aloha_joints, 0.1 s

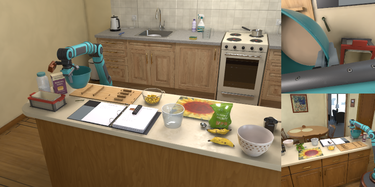R joints -17 18 63 -1 111 90, 747 211 1102, -19 -8 -98, 94 28 -20, 5. Base. Camera 2029 1582 1851, -77 -47 -44, -50 86 -4
[-0.303, 0.310, 1.099, -0.017, 1.934, 1.579, 0.04, 0.000, 0.000, 0.000]

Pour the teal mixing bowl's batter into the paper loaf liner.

[-0.289, 0.388, 0.966, -0.104, 1.994, 1.365, 0.00, 0.000, 0.000, 0.000]
